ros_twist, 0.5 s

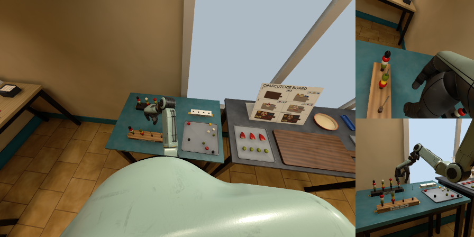R 619 -17 180, -7 12 -99, 84 54 1, 19, tips 19 30 148, 20 83 150, 8 52 86, -13 48 79. Base. Camera 98 -25 927, 53 -19 -83, -34 -94 0

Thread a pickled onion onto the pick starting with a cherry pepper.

twist: {linear: {x: -0.078, y: -0.219, z: -0.030}, angular: {x: 0.00, y: 0.01, z: -0.36}}
gripper: {position: 0.019}
thumb: {thumb_x: 0.000, thumb_y: 0.000, thumb_z: 0.000}
index: {index_x: 0.000, index_y: 0.000, index_z: 0.000}
middle: {middle_x: 0.001, middle_y: 0.001, middle_z: 0.007}
ring: {ring_x: 0.000, ring_y: 0.000, ring_z: 0.000}
cmd_vel: {linear: {x: 0.000, y: 0.000}, angular: {z: 0.000}}
